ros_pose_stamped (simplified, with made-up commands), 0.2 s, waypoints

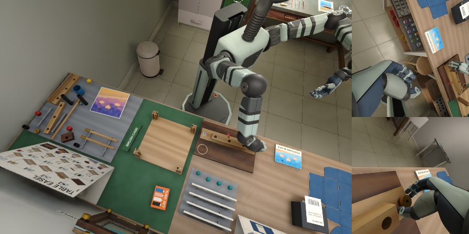R 511 -232 48, -1 -2 -100, 46 89 -2, 33, tips 13 16 105, 20 62 106, 5 62 105, -8 34 55. L 474 140 244, -32 -91 -28, -39 -14 91, 20, tips 12 -23 105, 18 -55 105, 3 -55 105, -10 -56 102. Base. Camera 439 -750 962, -33 26 -91, 57 82 3
right_pose: {position: {x: 0.5105, y: -0.2323, z: 0.0479}, orientation: {x: -0.235, y: -0.972, z: 0.010, w: 0.001}}
right_gripper: {position: 0.0331}
right_thumb: {thumb_x: 0.0125, thumb_y: 0.0165, thumb_z: 0.1048}
right_index: {index_x: 0.0202, index_y: 0.0620, index_z: 0.1055}
right_middle: {middle_x: 0.0052, middle_y: 0.0624, middle_z: 0.1050}
right_ring: {ring_x: -0.0084, ring_y: 0.0339, ring_z: 0.0554}
left_pose: {position: {x: 0.4741, y: 0.1403, z: 0.2442}, orientation: {x: 0.755, y: -0.260, z: -0.002, w: 0.602}}
left_gripper: {position: 0.0196}
left_thumb: {thumb_x: 0.0124, thumb_y: -0.0232, thumb_z: 0.1045}
left_index: {index_x: 0.0176, index_y: -0.0554, index_z: 0.1051}
left_middle: {middle_x: 0.0035, middle_y: -0.0554, middle_z: 0.1048}
left_ring: {ring_x: -0.0104, ring_y: -0.0559, ring_z: 0.1022}
base: {forward: 0.0000, left: 0.0000, turn_left: 0.000}

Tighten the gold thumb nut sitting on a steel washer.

right_pose: {position: {x: 0.5120, y: -0.2328, z: 0.0473}, orientation: {x: -0.195, y: -0.981, z: 0.003, w: -0.003}}
right_gripper: {position: 0.0329}
right_thumb: {thumb_x: 0.0126, thumb_y: 0.0160, thumb_z: 0.1048}
right_index: {index_x: 0.0202, index_y: 0.0617, index_z: 0.1055}
right_middle: {middle_x: 0.0052, middle_y: 0.0623, middle_z: 0.1050}
right_ring: {ring_x: -0.0084, ring_y: 0.0341, ring_z: 0.0549}
left_pose: {position: {x: 0.4740, y: 0.1404, z: 0.2442}, orientation: {x: 0.755, y: -0.260, z: -0.002, w: 0.602}}
left_gripper: {position: 0.0191}
left_thumb: {thumb_x: 0.0123, thumb_y: -0.0232, thumb_z: 0.1045}
left_index: {index_x: 0.0176, index_y: -0.0556, index_z: 0.1051}
left_middle: {middle_x: 0.0035, middle_y: -0.0547, middle_z: 0.1049}
left_ring: {ring_x: -0.0105, ring_y: -0.0557, ring_z: 0.1022}
base: {forward: 0.0000, left: -0.0001, turn_left: 0.000}
